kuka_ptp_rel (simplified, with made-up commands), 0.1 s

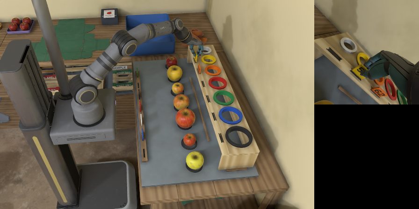R joints -24 47 18 59 -49 48 57, 613 301 168, 8 -1 -100, 100 0 8, 0, tips 12 34 104, 18 46 105, 4 47 105. Torso joints 512. Base. Camera 279 -925 1028, 7 71 -70, 99 -10 0

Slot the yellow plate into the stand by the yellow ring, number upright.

PTP_REL {A1 -0.07, A2 0.02, A3 -0.12, A4 0.26, A5 -0.10, A6 -0.22, A7 0.26}
GRIP(0.0)
